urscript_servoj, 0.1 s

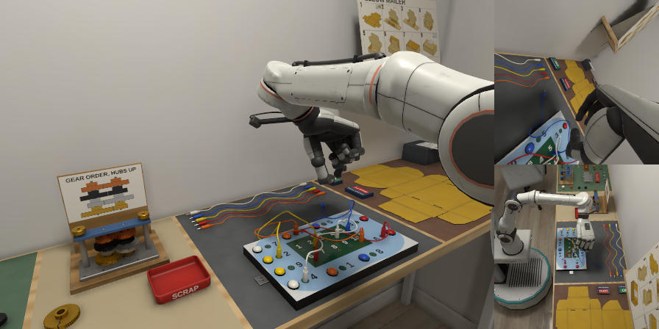R joints 5 16 75 -78 105 28, 598 -208 139, -29 -18 -94, 35 -93 7, 8, tips 24 46 154, 25 88 157, 9 62 105, -14 57 94, -30 55 85. Torso joints 296. Base. Camera 90 313 419, 84 -44 -31, -48 -88 -3
servoj([0.0822, 0.2785, 1.3176, -1.3556, 1.8279, 0.4813])
rq_move(240)
set_thumb([0.024, 0.046, 0.154])
set_index([0.025, 0.088, 0.157])
set_middle([0.009, 0.062, 0.105])
set_ring([-0.014, 0.057, 0.094])
set_little([-0.030, 0.055, 0.085])
set_torso([0.296])
set_base([0.000, 0.000, 0.0000])

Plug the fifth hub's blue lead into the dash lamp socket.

servoj([0.1010, 0.3167, 1.2570, -1.3453, 1.8736, 0.5695])
set_thumb([0.024, 0.046, 0.155])
set_ring([-0.014, 0.057, 0.093])
set_base([0.000, 0.000, 0.0002])
